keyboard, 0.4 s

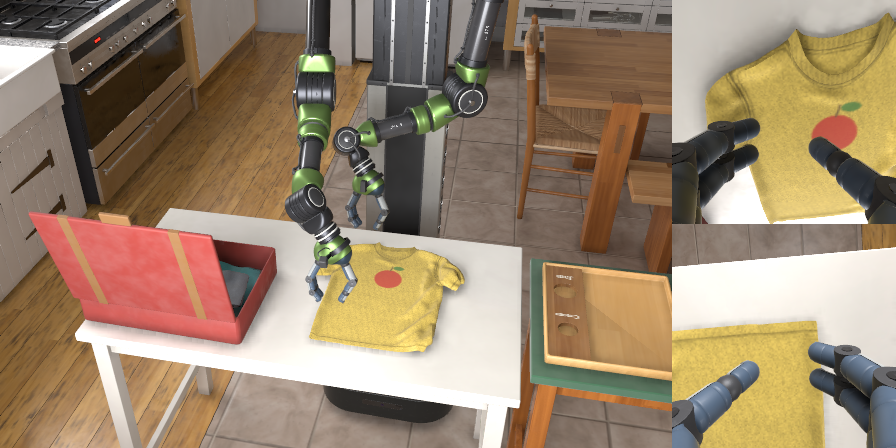R -30 1113 1342, -7 96 -26, -98 -1 21, 38, tips 0 -28 145, 12 27 147, -12 27 146. L 69 1116 1655, -4 97 -23, 91 -6 -42, 38, tips 0 28 145, 12 -27 147, -12 -27 147. Base. Camera 1232, -1 56 83, 100 1 0

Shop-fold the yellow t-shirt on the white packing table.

R> f3 s4 L> a9 f1 w1 i1 q1
